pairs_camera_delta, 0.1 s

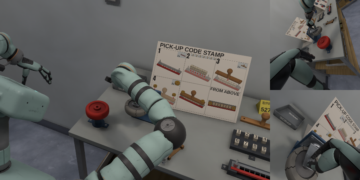R 7 42 1106, -3 80 60, 63 -45 63, 1, tips 13 29 104, 13 50 105, 6 36 56. L -391 -28 1060, -3 80 60, -96 14 -24, 81, tips 13 10 103, 18 -89 104, 3 -90 105. Base. Camera 1682, 3 -80 -60

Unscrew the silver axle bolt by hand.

R: position x=+0 y=+0 z=+1 rotation rx=+1.1 ry=-21.6 rz=-15.7 grip=-1 thumb thumb_x=+0 thumb_y=+10 thumb_z=-4 index index_x=+2 index_y=-10 index_z=-4 middle middle_x=+0 middle_y=+0 middle_z=-1 | L: position x=+0 y=+0 z=+0 thumb thumb_x=+0 thumb_y=+0 thumb_z=+0 index index_x=+0 index_y=+0 index_z=+0 | base forward=+0 left=+0 turn_left=+0.0
